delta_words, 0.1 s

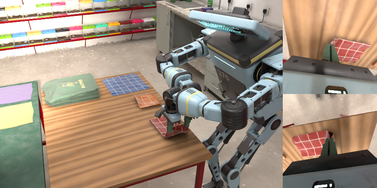R 222 833 1110, -4 100 6, 40 7 -91, 2. L 129 833 1069, -3 100 6, -40 -7 91, 3. Base. Camera 1693, -1 50 86, 100 2 0

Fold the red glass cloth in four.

R right 0 tipaway 0 close 2 L right 0 tipaway 0 close 3 B500496500
